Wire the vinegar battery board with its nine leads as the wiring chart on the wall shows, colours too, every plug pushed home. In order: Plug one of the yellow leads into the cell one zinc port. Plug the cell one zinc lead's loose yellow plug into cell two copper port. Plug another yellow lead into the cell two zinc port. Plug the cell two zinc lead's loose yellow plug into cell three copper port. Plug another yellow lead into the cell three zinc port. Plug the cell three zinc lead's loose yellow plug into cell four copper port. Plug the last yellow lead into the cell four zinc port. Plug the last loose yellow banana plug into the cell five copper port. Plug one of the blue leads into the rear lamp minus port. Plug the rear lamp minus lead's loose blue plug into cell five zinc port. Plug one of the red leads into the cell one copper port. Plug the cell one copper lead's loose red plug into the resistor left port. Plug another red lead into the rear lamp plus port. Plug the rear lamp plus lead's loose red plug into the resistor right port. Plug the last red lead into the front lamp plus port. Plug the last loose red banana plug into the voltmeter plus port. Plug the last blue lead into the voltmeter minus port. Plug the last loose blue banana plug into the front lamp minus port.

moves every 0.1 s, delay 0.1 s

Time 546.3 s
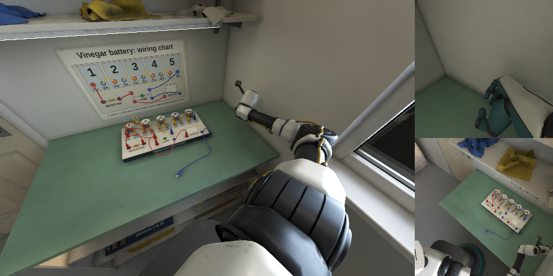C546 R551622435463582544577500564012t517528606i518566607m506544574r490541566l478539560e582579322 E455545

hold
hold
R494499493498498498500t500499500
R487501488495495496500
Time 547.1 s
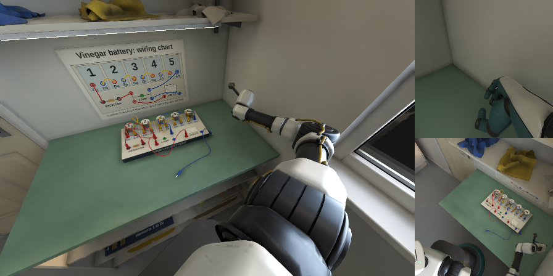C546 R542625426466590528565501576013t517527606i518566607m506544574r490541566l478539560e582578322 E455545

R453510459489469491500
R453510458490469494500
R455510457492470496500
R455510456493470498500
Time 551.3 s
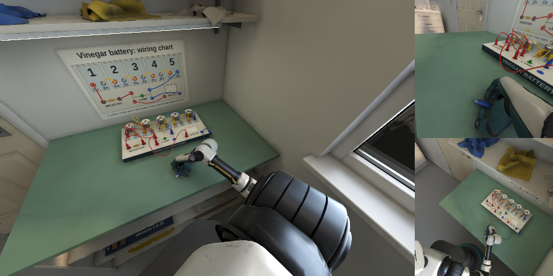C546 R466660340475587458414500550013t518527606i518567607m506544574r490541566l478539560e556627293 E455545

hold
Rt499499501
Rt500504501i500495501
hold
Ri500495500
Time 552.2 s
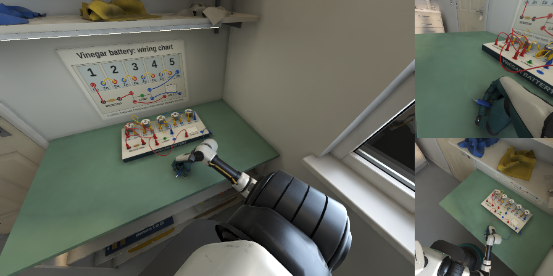C546 R466660340475587458414499550004t518532606i519559608m506544574r490541566l478539560e557627292 E455545

Rt499501499i500498499l501500499
Rt500506498i501496497m500500498r500500498l501500498
Rt501510496i502494495m500500497r500500497l501500497
Rt501509496i502493495m500500497r500500497
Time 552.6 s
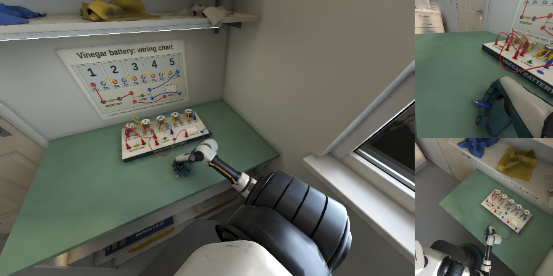C546 R467660340475587458414500550002t518533606i519556607m507544573r490541565l479539559e557627292 E455545

Rt500508498i501492497m500500497r500500497l501500497
Rt500504499i500495498m500500497r500500497
Rt500503499i500495498m500500497r500500497l500500498
Rt500504498i501494497m500500497r500500497l500500498
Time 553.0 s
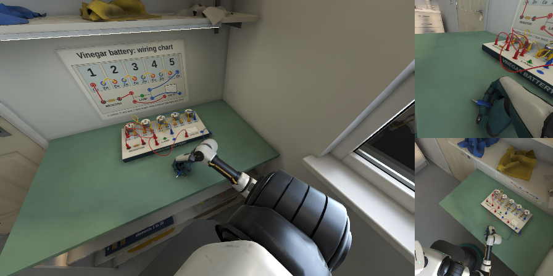C546 R466660340475587458414500550001t518534606i519556607m507544569r490540561l479539555e557627292 E455545

R499499499t500508496i501491495m500500497l500500498
R499498499500499500500t501511494i502488493m500500497r500501497l500501498
R498494498t501510495i502489494m500500497
R497489497499499500500t500506497i501493497r500501498l500501498
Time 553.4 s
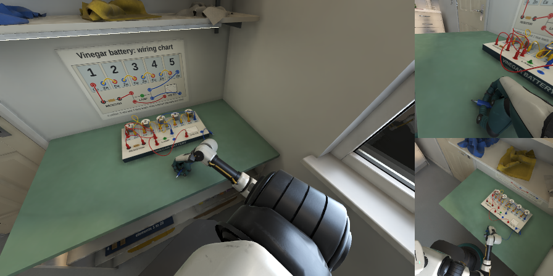C546 R467660339476587458413500550001t518534606i520556607m507544565r490541558l479540553e557627292 E455545

R494480494500496502500t500505497m500501498r500501498l500501499
R491470490501490504500l500501499
R488463486504485506500t501505497r499501499l500501499
R487460485507481508500
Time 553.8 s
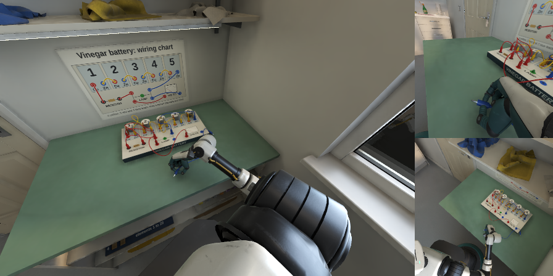C546 R464650336476587456409496541001t518534606i519556608m507545563r490542556l478541551e557625295 E455545

R486460485509479510500t501506497r500501500
R486459485510478511500r500501500
R485460486511479512500t501508496i502491495
R485460487513480513500t500507497i501492496
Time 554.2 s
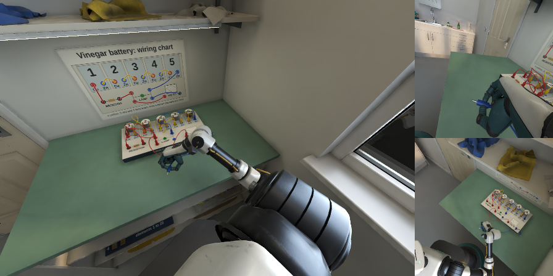C546 R458634330476589461403479511002t518534606i519556608m507545563r490543556l478541551e555623302 E455545

R485460489513481514500t500505497i501494497
R485460490513482515500
R485459492514483516500
R485459492514484516500t501507496i502492495
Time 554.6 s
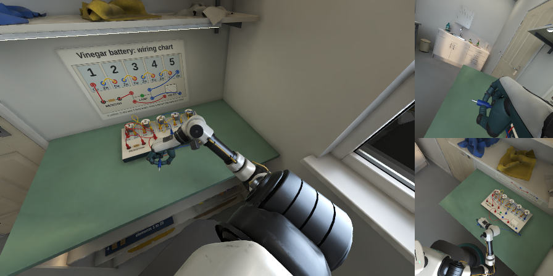C546 R452618327466590471411460478002t518534606i519556608m507545563r490543556l478541551e549620309 E455545

R485460493514486517500t501509495i502491494
R485460494514487518500t501508496i502492495
R485461496514488518500t501509495i502491495
R485460497515488518500t501510494i502489494
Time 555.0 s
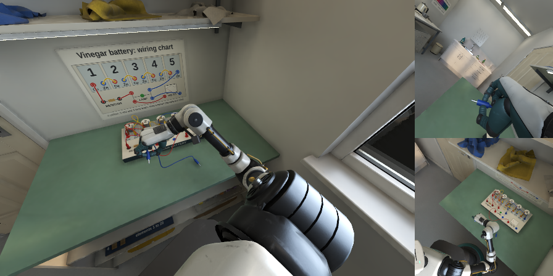C546 R446601325449584481430447452001t518534606i520556608m507545563r490543556l478541551e543618315 E455545

R485460498515489518500t501512493i500488492
R485460500514491519500t502514492i498487491
R485461501513492519500
R485462502512493519500t504514492
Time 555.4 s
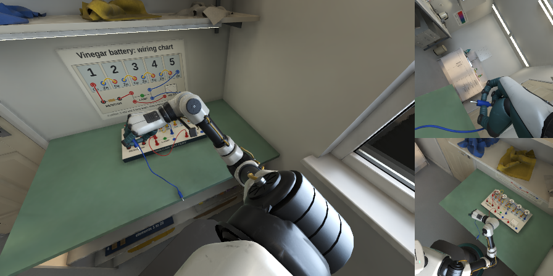C546 R439584325430571489453444431001t517535606i521556607m507545563r490543556l478541551e535614320 E455545

R485463503510494517500t503512493i501488493
R486466503507495515500t501507496i501493496
R488472502505496511500t501505497i500494497
R492480501502497506500
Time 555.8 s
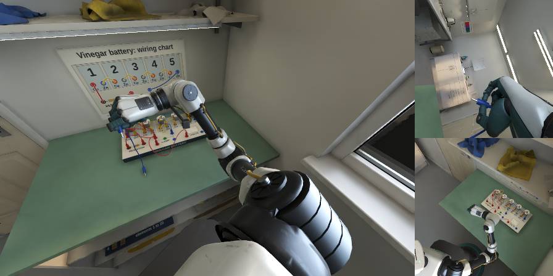C546 R432569327416554491473445421001t519534606i519556608m507545563r490543556l478541551e527610324 E455545

R496488500500499503500
hold
R500497498
hold
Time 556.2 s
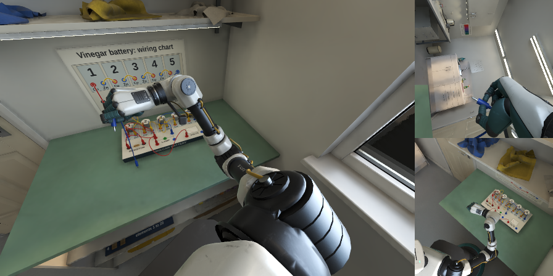C546 R431565327414551490477445420001t519534606i519556608m507545563r490543556l478541551e523609325 E455545

hold
hold
hold
R500499498
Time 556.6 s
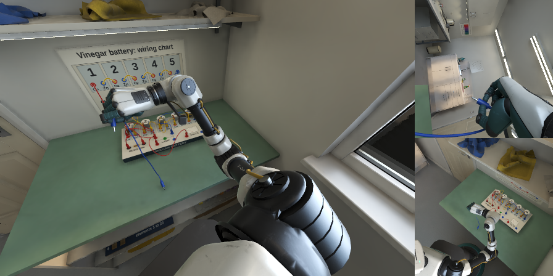C546 R431565327414551490477444420001t520534606i519556608m507545563r490543556l478541551e523609325 E455545

hold
hold
hold
hold
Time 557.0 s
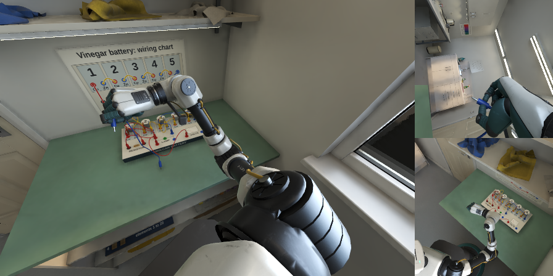C546 R431565327414551490477444420001t520534606i519556608m507545563r490543556l478541551e523609325 E455545

hold
hold
hold
hold
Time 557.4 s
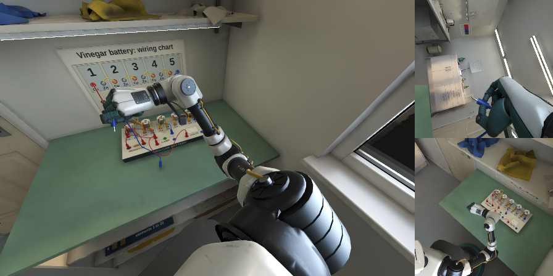C546 R431565327414551490476444420001t520534606i519556608m507545563r490543556l478541551e523609325 E455545

Rt499505497
hold
hold
hold
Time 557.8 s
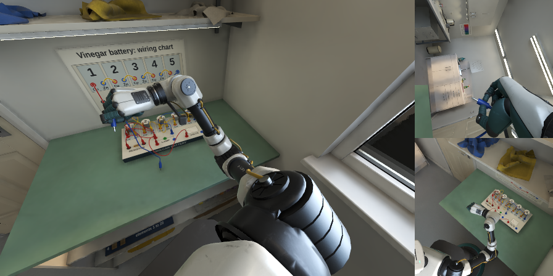C546 R431565327414551490476444420001t519534606i519556608m507545563r490543556l478541551e523609325 E455545

hold
hold
hold
hold
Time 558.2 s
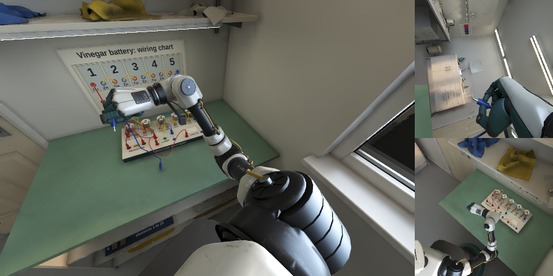C546 R431565327414551490476444420001t519534606i519556608m507545563r490543556l478541551e523609325 E455545

hold
hold
hold
hold
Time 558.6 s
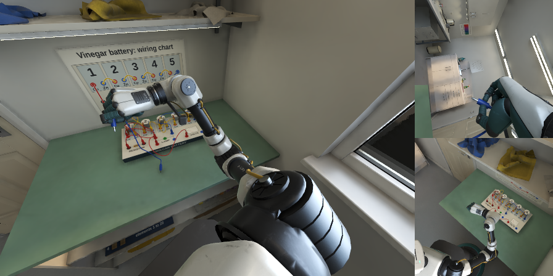C546 R431565327414551490476444420001t519534606i519556608m507545563r490543556l478541551e523609325 E455545

hold
R502504498501499499500
R504512499501498499500
R508525501502496497500
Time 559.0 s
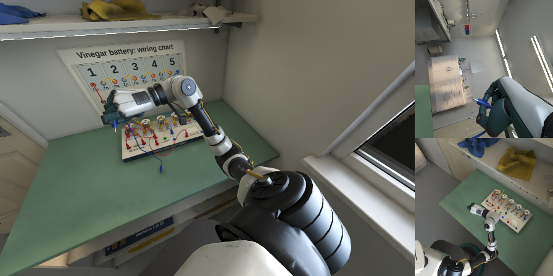C546 R431567327415551489477445420001t519534606i519556608m507545563r490543556l478541551e523609325 E455545

R512535502503495496500
R515541505503496495500
R518544508504496494500
R521543513505497493500
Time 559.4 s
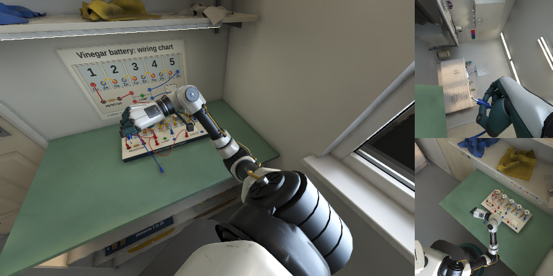C546 R437582329419557487479449416001t519534606i518556608m507545563r490543556l478541551e532611323 E455545

R523541517505498493500t499505497i502492495
R525537522506500493500t499505498i502493496
R526534526506501493500i501493496
R527531528507502493500t500506497i501492496
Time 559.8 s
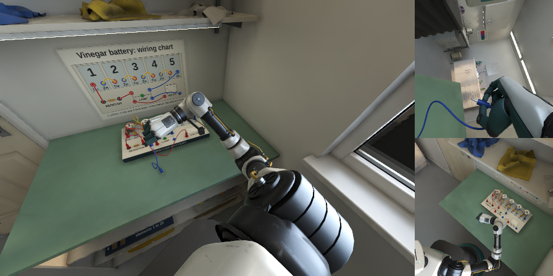C546 R447600338425565490476458412001t518534606i520556608m507545563r490543556l478541551e543610323 E455545

R527529529507503494500t500505497i500493496
R528526531507503494500
R528524532507504494500
R529522535508505495500
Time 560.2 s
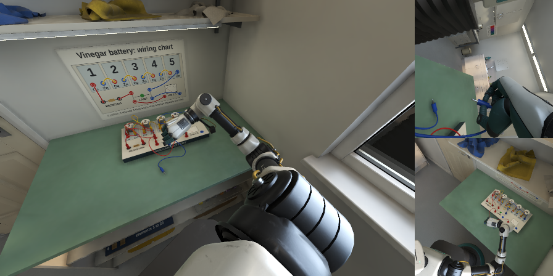C546 R459613352430572499469469410001t517534606i519556608m507545563r490543556l478541551e552605324 E455545

R528519536508505496500t501506497i502493496
R528517537509505497500t500505497
R528515538509506497500t501506497
R527514539509507498500t500505497
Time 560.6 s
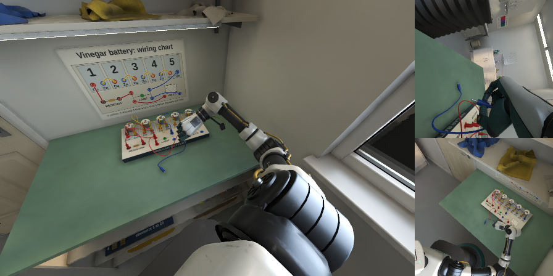C546 R471622368434574513461482410001t517534606i520556608m507545563r490543556l478541551e559600325 E455545

R527514540509507499500i500493497
R526515540509508500500t501507497i500492496
R524515541509508501500t501506497i500493496
R522517541509508501500t501508496i501491495
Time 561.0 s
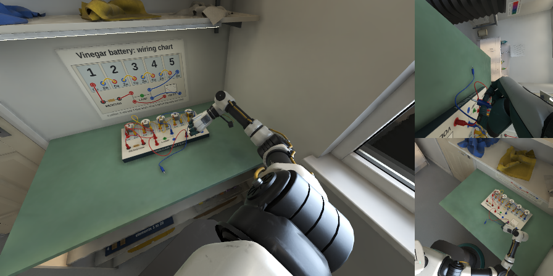C546 R482628386437572529451493413001t517534606i519556608m507545563r490543556l478541551e562596327 E455545

R520519540507507502500t501509495i502490494
R516520535505506502500t501511494i502489493
R511520527503504501500t502512493i503488492
R507515518t502514492i502486491
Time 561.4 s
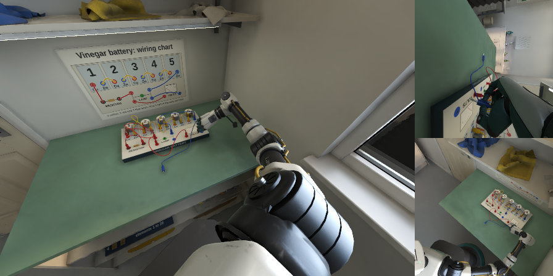C546 R490637403438567541444498417001t517534606i521556607m507545563r490543556l478541551e556597329 E455545

R505510511501501499500
R503505505t502512494i503488493
R501502501t501507496i501492496
Rt501505497i501494497
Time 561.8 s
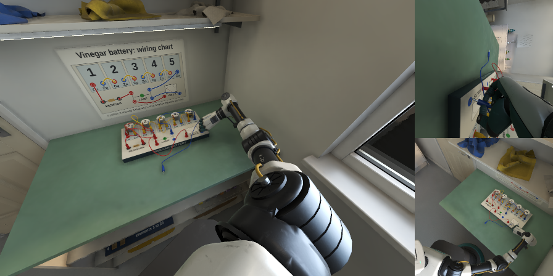C546 R492642408439567542443500418001t518535606i519556607m507545563r490543556l478541551e548596332 E455545

hold
hold
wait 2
R501497499
hold
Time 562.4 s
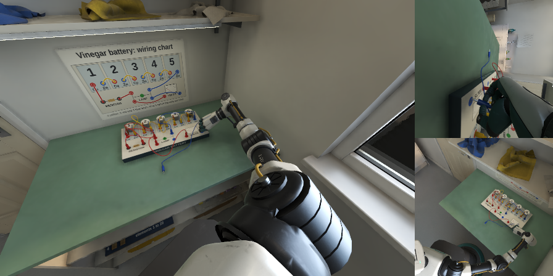C546 R492642408439567542443500418001t518534606i519556608m507545563r490543556l478541551e547596332 E455545

hold
hold
R498498501
R497499503
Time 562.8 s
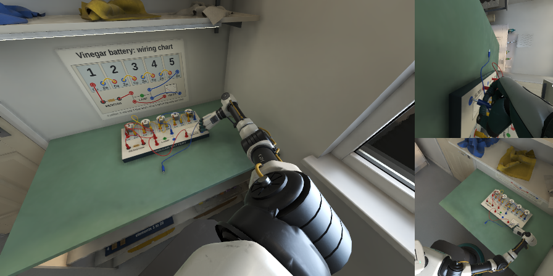C546 R493642408439567542443500418001t518534606i519556608m507545563r490543556l478541551e547596332 E455545

R495500502
R495500500
R494500499
R495501498
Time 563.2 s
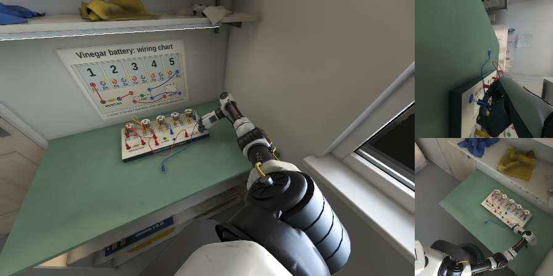C546 R491643410439567542443500418001t518534606i519556608m507545563r490543556l478541551e543595334 E455545

R495500498
R496499499
R496500499
R496501498
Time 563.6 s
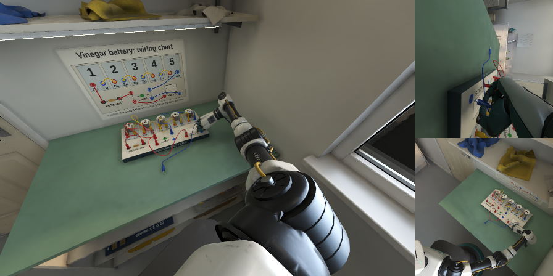C546 R489644410439567542443500418001t518534606i519556608m507545563r490543556l478541551e540595334 E455545

R495500498
R496499498
R498500498
R500500497
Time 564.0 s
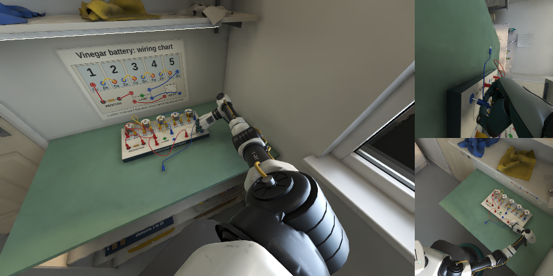C546 R487645411439567542443500418001t518535606i519556608m507545563r490543556l478541551e538595335 E455545

R502498496
R504497495t501506497i502492496
R505496495t501508496i502490495
R505497495t501507496i502491495
